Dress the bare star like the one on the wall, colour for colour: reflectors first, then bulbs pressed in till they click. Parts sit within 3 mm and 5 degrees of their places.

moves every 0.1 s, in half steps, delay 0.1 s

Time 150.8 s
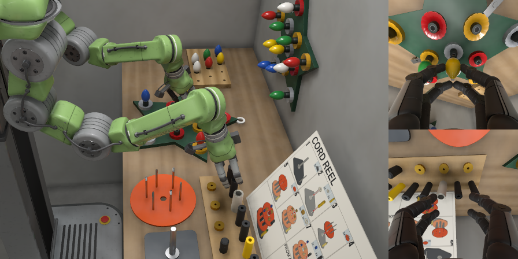C541 R541727462534594505487500599061t518462647i518538647m482538647r482462646e451702463 L509736546525594524431500572024t519519646i518479646m482492642r482508642e424696558

L498500501
hold
L498502501
L498508501
L498516501
L498520501
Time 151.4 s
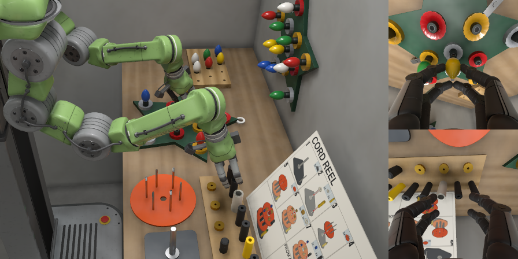C541 R541727462534594505487500599061t518462647i518538647m482538647r482462646e451702463 L509737547525594524431500572024t519519646i518479646m482492642r482508642e424696558

L498518500
hold
hold
hold
hold
hold
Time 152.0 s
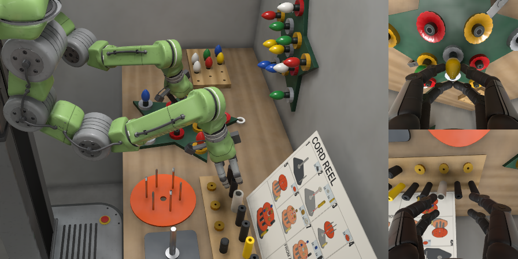C541 R541727462534594505487500599061t518462647i518538647m482538647r482462646e451702463 L509740547525594524431500572024t519519646i518479646m482492642r482508642e423698559

L498500501
hold
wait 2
L498510501t500479491i500530486m500515492r500485492
L498520501t500465480i500548469m500533477r500468477
L498524501t500456469i500556452m500541462r500459463
